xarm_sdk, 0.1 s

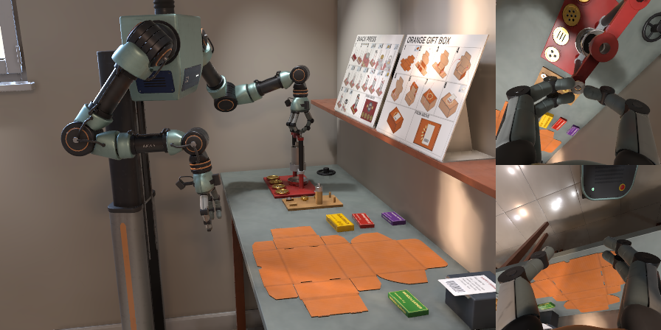R 216 -249 128, 14 0 -99, 0 100 0, 74, tips 0 -46 145, 12 45 147, -12 45 147. L 454 431 243, 0 0 -100, 71 70 0, 11, tips 0 15 129, 12 -13 131, -12 -12 131. Base. Camera 513 -1608 645, -13 96 -25, 99 13 -4
right.set_servo_cartesian([215.8, -248.6, 127.6, 179.9, 7.9, 179.9])
right.set_gripper_position(498)
right.move_thumb(0.0, -46.1, 145.2)
right.move_index(11.5, 45.0, 146.7)
right.move_middle(-11.5, 44.9, 146.7)
left.set_servo_cartesian([454.0, 430.6, 243.1, -179.8, -0.1, 134.8])
left.set_gripper_position(72)
left.move_thumb(0.0, 15.5, 129.4)
left.move_index(11.5, -12.6, 130.5)
left.move_middle(-11.5, -12.1, 130.6)
base.move(0.0, 0.0, 0.0)

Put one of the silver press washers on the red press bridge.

right.set_servo_cartesian([215.8, -248.7, 127.6, 179.9, 8.0, 179.9])
right.set_gripper_position(501)
right.move_thumb(0.0, -46.3, 145.2)
right.move_index(11.5, 45.3, 146.8)
right.move_middle(-11.5, 45.2, 146.7)
left.set_servo_cartesian([453.7, 431.1, 241.5, -179.8, -0.1, 134.8])
left.set_gripper_position(0)
left.move_thumb(0.0, 12.1, 127.7)
left.move_index(11.5, -10.1, 129.2)
left.move_middle(-11.5, -9.7, 129.4)
